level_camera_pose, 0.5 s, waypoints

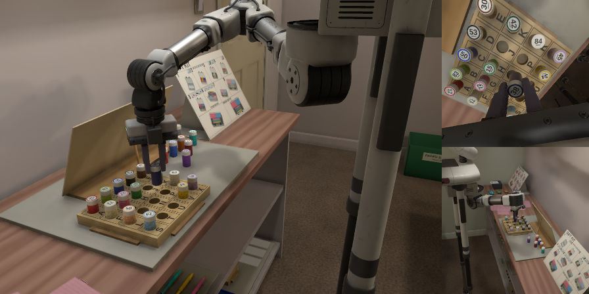R -163 400 817, 0 100 1, 94 -1 34, 25. Base. Camera 525, 0 39 92, 100 1 0
R459600454500600501594499534025 B500500500

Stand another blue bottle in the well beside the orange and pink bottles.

R452609440500600501594500534018
